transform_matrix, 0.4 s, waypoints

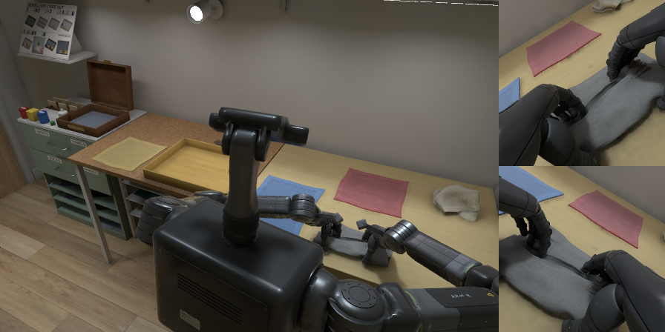R 533 -152 768, -4 26 -96, 96 28 4, 71, tips 15 5 124, 21 91 125, 4 91 125, -13 91 121, -28 96 106. L 515 -44 769, 2 -26 -97, -100 7 -4, 62, tips 15 -8 124, 21 -85 125, 4 -86 125, -13 -85 121, -27 -84 110. Base. Camera -337 -272 1602, 71 46 -54, 54 -84 -1
right matrix: -0.278 0.960 -0.037 0.533 0.925 0.278 0.260 -0.152 0.260 0.038 -0.965 0.768; gripper: 0.071; thumb: 0.015 0.005 0.124; index: 0.021 0.091 0.125; middle: 0.004 0.091 0.125; ring: -0.013 0.091 0.121; little: -0.028 0.096 0.106
left matrix: -0.082 -0.997 0.017 0.515 -0.963 0.074 -0.260 -0.044 0.257 -0.038 -0.966 0.769; gripper: 0.062; thumb: 0.015 -0.008 0.124; index: 0.021 -0.085 0.125; middle: 0.004 -0.086 0.125; ring: -0.013 -0.085 0.121; little: -0.027 -0.084 0.110
base: 0.000 0.000 0.000

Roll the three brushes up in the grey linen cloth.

right matrix: -0.282 0.959 -0.021 0.527 0.925 0.278 0.260 -0.154 0.255 0.054 -0.965 0.768; gripper: 0.048; thumb: 0.015 0.010 0.124; index: 0.021 0.075 0.126; middle: 0.004 0.079 0.125; ring: -0.012 0.083 0.121; little: -0.028 0.080 0.109
left matrix: -0.085 -0.996 0.029 0.509 -0.964 0.075 -0.254 -0.044 0.251 -0.050 -0.967 0.769; gripper: 0.046; thumb: 0.015 -0.021 0.124; index: 0.021 -0.075 0.125; middle: 0.004 -0.077 0.125; ring: -0.013 -0.073 0.121; little: -0.027 -0.075 0.109
